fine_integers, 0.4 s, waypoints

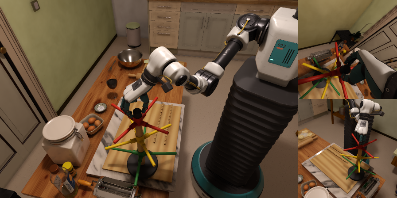R 619 -345 1175, -1 0 -100, 81 -59 -1, 34, tips 15 22 125, 24 71 126, 7 71 125, -10 42 63, -21 39 57. Base. Camera 973 15 1712, -56 -47 -69, -62 78 -3
61867,-34531,117471,-27955,-14287,182,3372,1464,2235,12452,2353,7112,12584,665,7101,12512,-980,4173,6281,-2147,3868,5672,0,0,0

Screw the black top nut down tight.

62011,-34508,117440,-19451,-24619,125,3384,1437,2197,12452,2346,7103,12586,668,7088,12515,-977,4070,6566,-2082,3892,5892,0,4,1
